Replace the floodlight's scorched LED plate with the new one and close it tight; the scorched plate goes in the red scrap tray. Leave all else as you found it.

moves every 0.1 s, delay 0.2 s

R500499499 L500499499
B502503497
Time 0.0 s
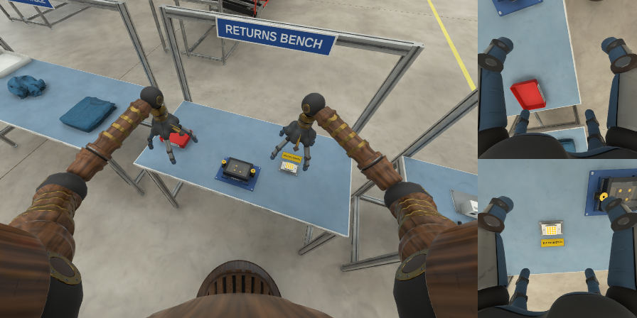C556 R563689387497600501462498592195t500390679i609500679m500609679r391500679e621634298 L416691399501600501518500402195t500610679i610500679m500390679r390500679e372627303

B506512489
L500500499 B512524478
B518535468
B522543460
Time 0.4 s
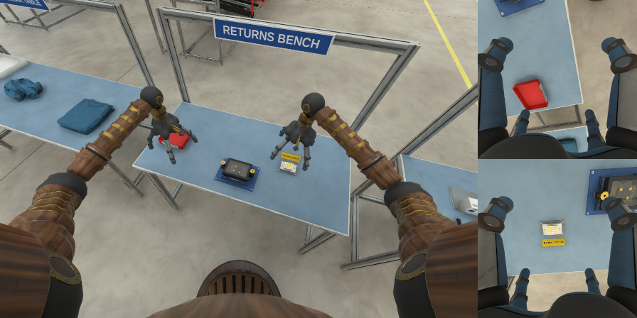C556 R562689388496600501462497592195t500390679i609500679m500609679r391500679e620634300 L415690400501600501518501402195t500610679i610500679m500390679r390500679e370627303

B526549454
B529553450
B529553449
B527551451
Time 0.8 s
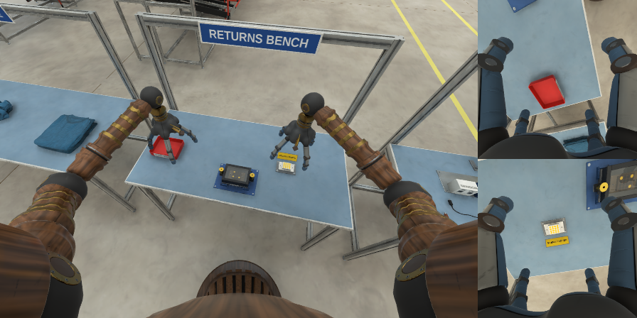C556 R563689388497600501462498592195t500390679i609500679m500609679r391500679e622634301 L415691400501600501518500402195t500610679i610500679m500390679r390500679e373627300

B525547455
R503499497 B522540461
B517532469
B511522479
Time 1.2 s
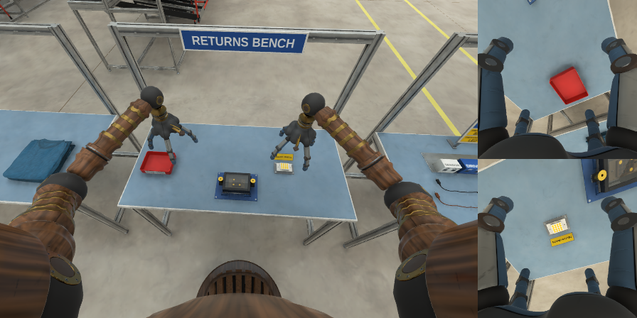C556 R564689387497600501462498592195t500390679i609500679m500609679r391500679e623634299 L416691399501600500518500402195t500610679i610500679m500390679r390500679e374627300

B505510490
hold
hold
hold
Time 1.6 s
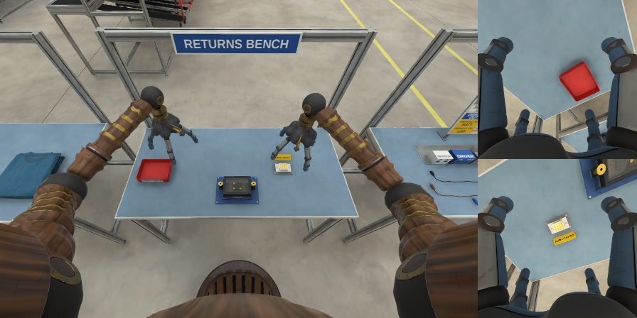C556 R564689386497600501462498592195t500390679i609500679m500609679r391500679e623634297 L417691398501600500518500402195t500610679i610500679m500390679r390500679e373627302

hold
hold
hold
hold
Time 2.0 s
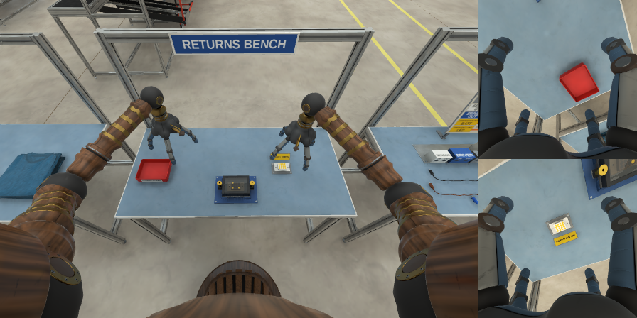C556 R563689388496600501462498592195t500390679i609500679m500609679r391500679e620634299 L415691400501600501518500402195t500610679i610500679m500390679r390500679e371628304

hold
hold
R493506494500506501500t500501500i499500500m500499500r501500500 L501498498500521500500t500499500i499500500m500501500r501500500
R484514491500511501500t500507500i494500500m500494500r506500500 L501499499501541500500t500493500i493500500m500507500r507500500
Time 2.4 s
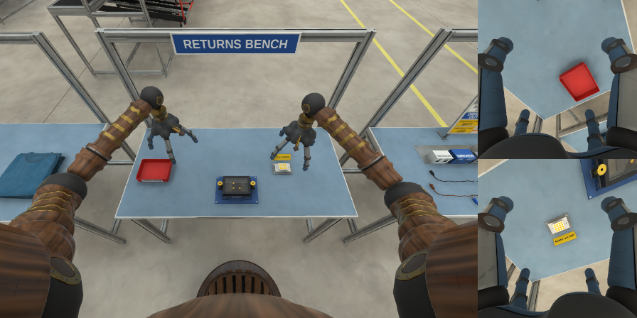C556 R563689387497600501462498592195t500390679i609500679m500609679r391500679e621634298 L416691399501600500518500402195t500610679i610500679m500390679r390500679e372627303

R480517490499514501500t500512500i488500500m500488500r512500500 L505503496501533500500t500488500i488500500m500512500r512500500e496490505
R479517489499516502500t500511500i489500500m500489500r511500500 L512509491500515500500t500489500i489500500m500511500r511500500e501499502
R481516490499517502500t500508500i489500500m500489500r511500500 L519513486500508499500t500492500i489500500m500511500r511500500e505507499
R483514490499518501500t500505500i489500500m500489500r511500500 L525515483500509498500t500495500i489500500m500511500r511500500e507511497
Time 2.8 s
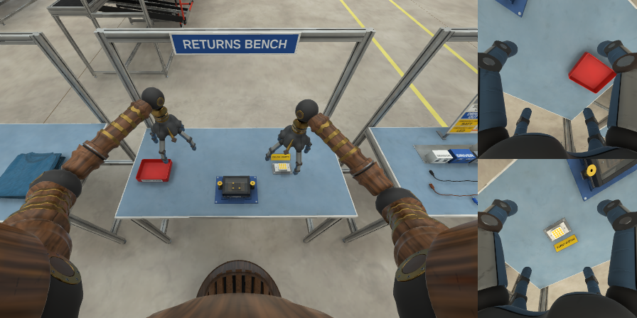C556 R556695384495600501479498598180t500400679i600500679m500600679r400500679e617639296 L418692398501600501475501403180t500600679i600500679m500400679r400500679e369624304

R485513491499518501500t500505500i489500500m500489500r511500500 L528516482500511498500t500495500i489500500m500511500r511500500e508511497
R486513491499517502500t500506500i489500500m500489500r511500500 L527517483500512498500t500494500i489500500m500511500r511500500e507510497
R486512492499517502500t500507500i489500500m500489500r511500500 L525517484501513497500t500493500i489500500m500511500r511500500e506509497
R486512492499517502500t500508500i489500500m500489500r511500500 L524516484501513497500t500492500i489500500m500511500r511500500
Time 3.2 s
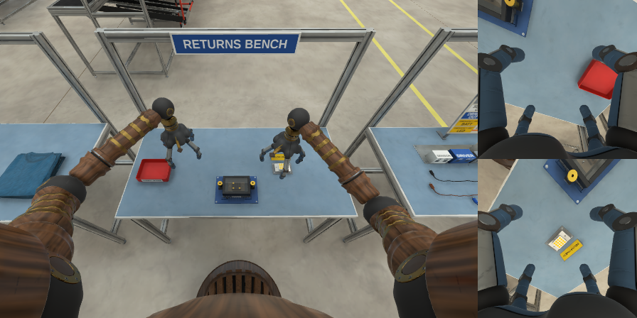C556 R549702380493600500507500600159t500408679i587500679m500587679r413500679e609647293 L429699392504600500460502408159t500592679i587500679m500413679r413500679e371629302

R486512492499517502500t500508500i489500500m500489500r511500500 L523514485501513498500t500491500i489500500m500511500r511500500
R486512492498517502500t500509500i489500500m500489500r511500500 L522514485501513498500t500491500i488500500m500512500r512500500
R486512492498517501500t500509500i489500500m500489500r511500500 L522514485501513497500t500491500i488500500m500512500r512500500
R487512492499517501500t500509500i488500500m500488500r512500500e486509494 L522514486501513497500t500491500i488500500m500512500r512500500
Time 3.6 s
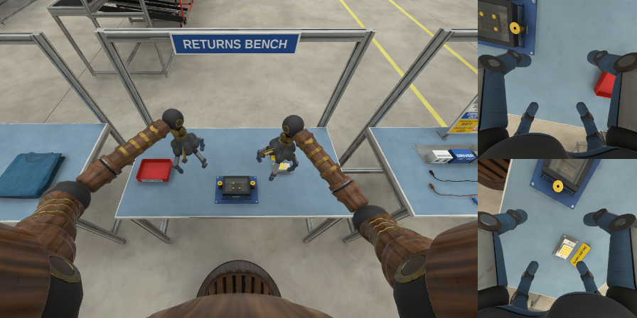C556 R542708377490599500533503594136t500418679i574500679m500574679r426500679e603654288 L439707385507600501442505419136t500582679i574500679m500426679r426500679e373633299

R487512492499517502500t500509500i488500500m500488500r512500500e487509493 L522514486501513498500t500491500i488500500m500512500r512500500
R487511491498517502500t500510500i488500500m500488500r512500500e485509493 L522514485501513498500t500490500i488500500m500512500r512500500
R486512491498517502500t500512500i487500500m500487500r513500500e484509493 L523515485501513497500t500488500i488500500m500512500r512500500
R486513492498517501500t500512500i487500500m500487500r513500500 L524515485502513497500t500488500i487500500m500513500r513500500
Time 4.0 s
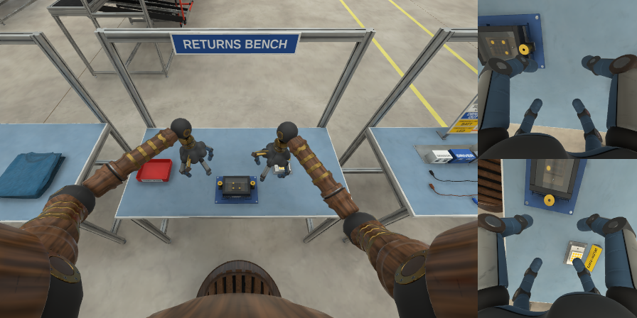C556 R536713374487599500557507582111t500430679i560500679m500560679r440500679e596659284 L449713379511599500427508432110t500570679i559500679m500441679r441500679e375636298

R484513491497517501500t500512500i487500500m500487500r513500500 L525516483502513498500t500488500i487500500m500513500r513500500
R483514491498517502500t500513499i494500499m500494499r506500499 L526517482502513498500t500487500i493500500m500507500r506500500
R483515490498517502500t500513499i494500499m500494499r506500499 L526516483502511498500t500487500i494500500m500506500r506500500e508505502
R482516489498517502500t500513500i496500500m500496500r504500500 L524514485502509498500t500487500
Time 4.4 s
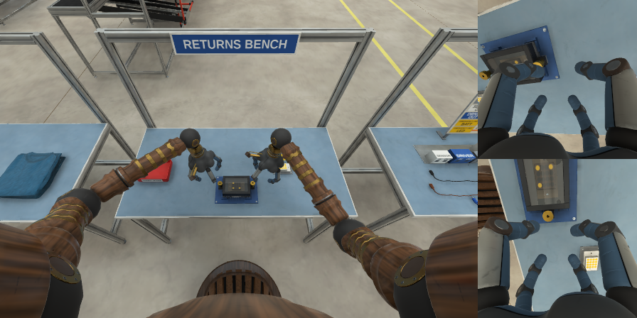C556 R529719371485599500577512563080t500445679i545500679m500545679r455500679e588663280 L460721372514599500415512449080t500555679i544500679m500456679r456500679e378639297

R481516489498515501500t500504498i490500497m500490497r509500497 L519512488501507498500t500494497i488500496m500512496r512500496
R483515490498512501500t500500501i499500500m500499500r501500500 L514509490500504499500t500498500i498500500m500502500r502500500
R489509494499507501500t500503500i500500501m500500501r500500501 L508504494501502500500t500496499i495500498m500505498r505500498
Rt500512497i487500495m500487495r513500495 L503501497t500487497i487500495m500513495r513500495
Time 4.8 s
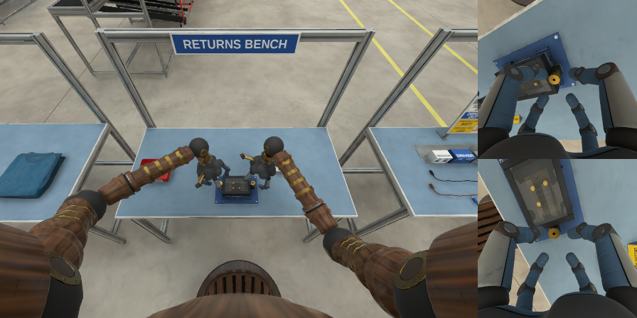C556 R520727367483599500589516542061t500457678i537500678m500537678r462500678e580668275 L469727367517599500409516461058t500542678i536500678m500464678r464500678e381642297

Rt500501500i501500501m500501501r499500501 Lt500499501i503500501m500497501r497500501
Rt500499501r497500501
Ri508500503m500508503 Lt500506502
hold
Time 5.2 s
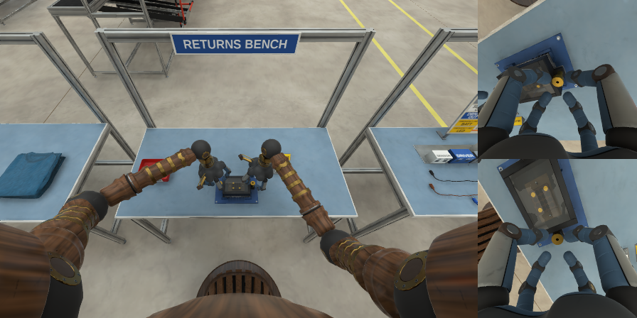C556 R518728366482598500591516538052t500462678i534500677m500534677r466500677e578669273 L471728366517599501409516462048t500536678i532500677m500468677r467500677e382643296

hold
R501499498 Li501500500m500499500
L501498498
hold
L500499499
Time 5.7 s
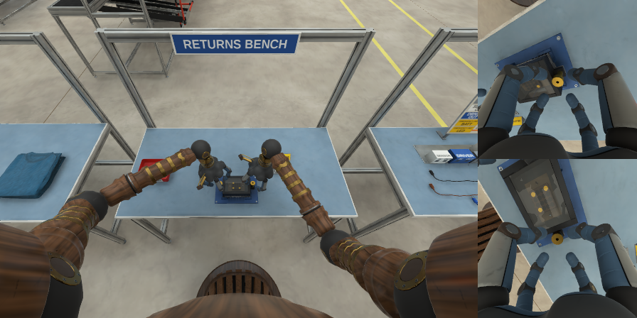C556 R519728366482598500591516538060t500460679i539500679m500539679r461500679e578669273 L471728366517599501409516462059t500540679i539500679m500461679r461500679e382643296

hold
Rt500505500i495500500m500495500r504500500 L500500499501508500500t500496500i496500500m500504500r504500500
R500500499r505500500 L501501499504528500500t500495500i495500500m500505500r505500500
R500501499t500505500i495500500m500495500r505500500 L501501499507543500500i495500500m500505500r505500500
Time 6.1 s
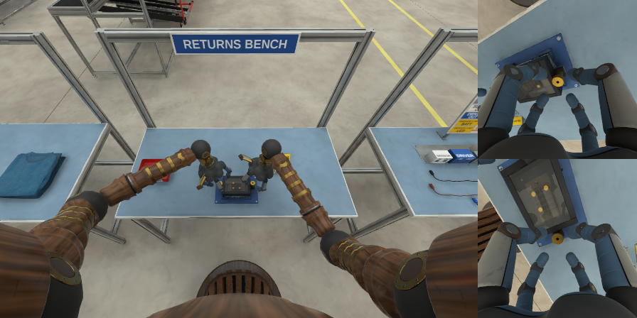C556 R519728366482598500591516538060t500460679i539500679m500539679r461500679e578669273 L471728366517599500408516463059t500540679i540500679m500460679r461500679e382643296

R500501499t500502499i498500499m500498499r502500499 L500500500509548500500t500499500i499500500m500501500r502500500e492474523
R500501499t500505498i493500497m500493497r506500497 L500500500509549500500t500496499i494500498m500506498r506500498
R500501499t500501500i499500500m500499500r501500500 L500501499509549500500t500501500i499500500m500501500r501500500
R500502499t500502499i496500499m500496499r504500499 L501501499508549500500t500497499i496500498m500504498r504500498
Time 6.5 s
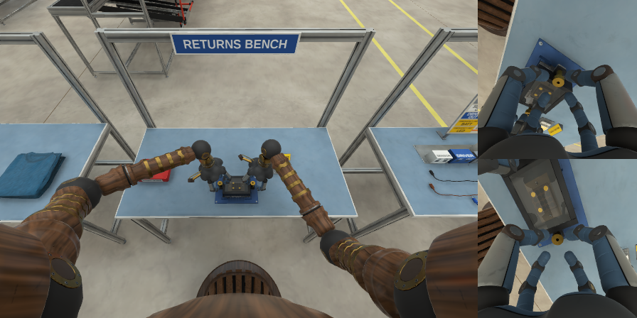C556 R518729366482598500591516538048t500466678i534500679m500534679r466500678e577669273 L471729366517599501405516528050t500535679i535500679m500465679r466500679e379634304

Rt500504499i493500498m500493498r507500498 L501500499508549500500t500500501i501500501m500499501r499500501
R500502499t500507497i490500496m500490496r510500496 L501502500507541500500t500499500i499500500m500501500r501500500e502480518
R499506499t500498502i503500502m500503502r497500502e503497506 L501506499504521500500t500497498i495500498m500505498r506500498
R499509499t500496502i507500503m500507503 L501508499t500499500i500500501m500500501r499500500
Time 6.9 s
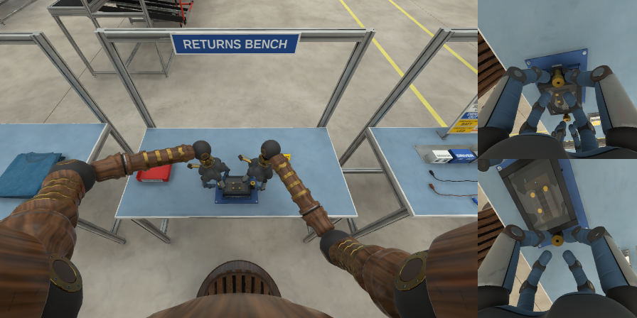C556 R518730366482598500591516538038t500470677i528500677m500528677r472500676e577669273 L471730366517599500450508586046t500533679i532500678m500468678r468500678e377623312

R499509499 L502510499500500500500r498500501
R498508499t500503501i497500501m500498501r502500501 L502509499t500499502i499500502m500501502r501500502
R499506499t500509500i490500500m500490500r509500500 L502505499t500493500i492500500m500508500r508500501
Rt500512500i488500500m500488500r512500500 L501502499t500488500i487500500m500513500r512500500
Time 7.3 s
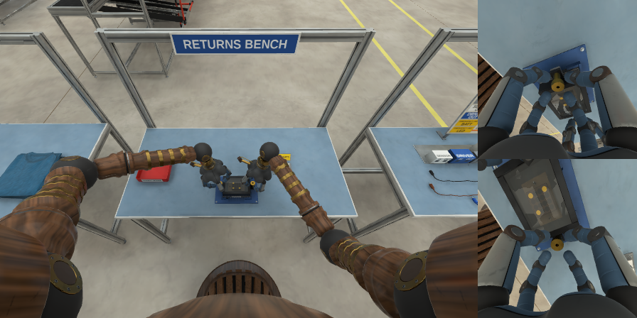C556 R517734366482598500591517538044t500468679i532500679m500532679r468500679e577669273 L472734366517599500461507592044t500532679i532500679m500468679r468500678e379622314

R501500498t500503499i496500499m500496499r504500499 Lt500498499i496500498m500504498r503500498
Rt500501500i499500500m500499500r501500500 Lt500495498i492500496m500508496r508500496
Ri499500500m500499500r501500500 L500499499t500497500i497500500m500503500r504500500
Rt500505499i494500498m500494498r506500498 Lt500498500i498500500m500502500r502500500
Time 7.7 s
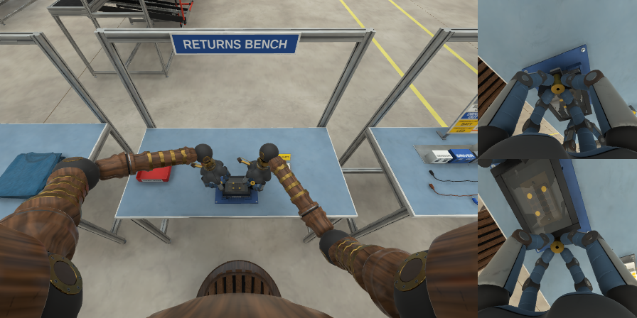C556 R517735366482598500591517538026t500477679i522500679m500523679r477500678e577669273 L472735366517599500460507591027t500524678i523500678m500478678r477500678e380623314

R500500499500499500500t500501500i499500500m500499500r501500500 Lt500497499i494500498m500505498r506500498
R500500499503484500500i499500500m500499500r501500500 L500500499497484500500t500494496i489500493m500511493r511500493
R500499499507463500500t500503498i493500497m500494497r505500498e517493513 L500500499493463499500t500492495i487500493m500513493r513500492
R501499499509452500500t500507496i489499494m501489494r510500495 L501499499492451499500i487500493m499513493r514501492
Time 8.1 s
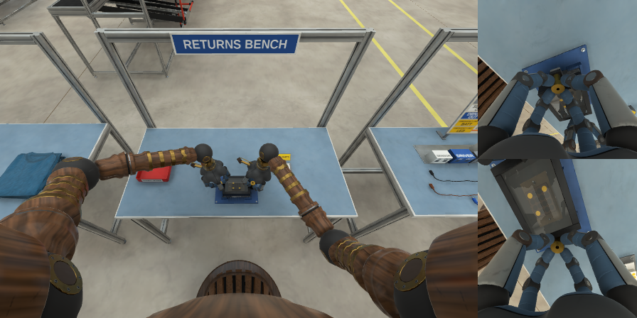C556 R517735366482598500589516542024t500478679i522500679m500522679r478500678e577669273 L472735366517599500457507590022t500522678i520500678m500480678r478500678e380623314

R501499499509449500500t500509495i485500492m501485492r514500492e524487519 L501499499492449500500
R501499499509448500500t500510495i484499491r514501492 L501499499491449500500m499513493
R501498499509448500500m501486493e526482522 L500499499491449500500i487499493e510523482
R501498499509449500500r513501493 L500499499491449500500
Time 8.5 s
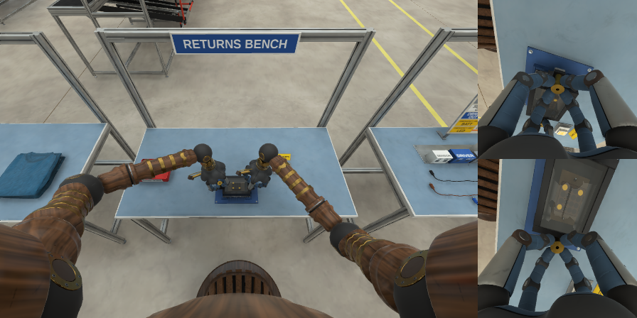C556 R517735366483599500537506593020t500480677i520501678m499520678r480499677e586665278 L472735366518598500408516536021t500521677i520500677m500480677r480499677e380633306

R501498499508449501500t500508496i484498491e524479525 L500499499491448500500
R501498499508449501500m501485492 L500499498491448500500
R501498499509448500500 L500499498491449500500i486499492m499514492r511502495e518523481
R500498499509448500500 L500499498491449500500
